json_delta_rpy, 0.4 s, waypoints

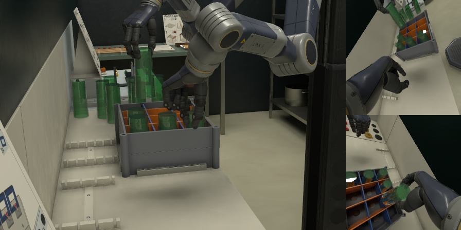R 522 83 291, 0 0 -100, 77 64 0, 42, tips 15 17 124, 24 75 125, 6 75 125, -10 42 56, -22 42 51. L 465 456 192, 0 0 -100, -42 91 0, 5, tips 15 -32 124, 16 -61 125, 6 -43 74, -10 -40 66, -21 -39 60. Base. Camera 653 1382 475, -15 -95 -27, -99 17 -3

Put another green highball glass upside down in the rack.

{"right": {"position": {"x": -40.3, "y": 66.4, "z": -21.6}, "rotation": {"roll": 0.1, "pitch": -0.2, "yaw": -0.4}, "grip": 0.29, "thumb": {"thumb_x": 0.9, "thumb_y": 19.3, "thumb_z": -3.8}, "index": {"index_x": -1.3, "index_y": -10.1, "index_z": -2.0}, "middle": {"middle_x": -0.1, "middle_y": -10.1, "middle_z": -3.0}, "ring": {"ring_x": 0.5, "ring_y": -1.4, "ring_z": 1.4}, "little": {"little_x": 0.4, "little_y": -0.2, "little_z": 0.2}}, "left": {"position": {"x": -0.2, "y": -0.5, "z": 0.0}, "grip": 0.05, "thumb": {"thumb_x": 0.1, "thumb_y": 0.2, "thumb_z": 0.0}, "index": {"index_x": -0.8, "index_y": 1.0, "index_z": -0.2}, "middle": {"middle_x": 0.4, "middle_y": 0.0, "middle_z": -0.4}, "ring": {"ring_x": 0.0, "ring_y": 0.0, "ring_z": 0.1}, "little": {"little_x": 0.0, "little_y": -0.1, "little_z": -0.4}}, "base": {"forward": -0.7, "left": -0.3, "turn_left": 0.0}}
